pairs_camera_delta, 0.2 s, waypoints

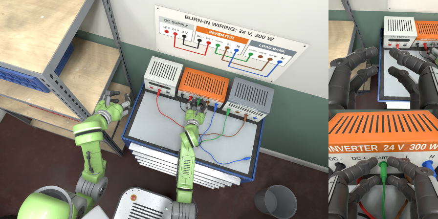R 175 -32 1176, 27 -65 71, 95 28 -10, 14, tips 18 -16 147, 18 14 147, -18 15 146, -18 -14 146. L -170 -43 901, 23 -45 86, 95 29 -10, 18, tips 18 17 146, 18 -17 146, -18 -17 146, -18 17 146. Base. Camera 1141, 1 -36 -93

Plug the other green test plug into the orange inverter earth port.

R: position x=-1 y=+0 z=-2 rotation rx=+0.1 ry=+0.0 rz=+0.0 grip=+9 thumb thumb_x=+0 thumb_y=-3 thumb_z=+0 index index_x=+0 index_y=+6 index_z=+0 middle middle_x=+0 middle_y=+4 middle_z=+0 ring ring_x=+0 ring_y=-5 ring_z=+0 | L: position x=+0 y=+0 z=-1 grip=-1 thumb thumb_x=+0 thumb_y=+0 thumb_z=+0 index index_x=+0 index_y=-1 index_z=+0 middle middle_x=+0 middle_y=+0 middle_z=+0 ring ring_x=+0 ring_y=+0 ring_z=+0 | base forward=+0 left=+0 turn_left=+0.0
